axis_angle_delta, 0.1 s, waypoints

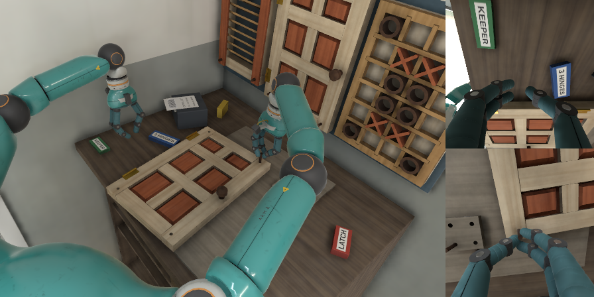R 664 -248 73, -3 11 -99, 54 84 8, 0, tips 0 -8 145, 12 8 147, -12 1 144. L 622 169 84, -12 -18 -98, 85 -52 -1, 18, tips 0 18 146, 12 -17 147, -12 -17 147. Base. Camera -128 -286 742, 75 16 -65, 25 -97 6

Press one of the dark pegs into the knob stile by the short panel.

right position: 0.0 0.0 -0.6; thumb: 0.0 0.7 -0.4; index: 0.0 -1.2 -0.5; middle: 0.0 -0.3 -0.1
left position: -0.1 0.0 0.1; gripper: 1.9; thumb: 0.0 0.0 0.0; index: 0.0 0.0 0.0; middle: 0.0 0.1 0.0
base: 0.0 0.0 0.0
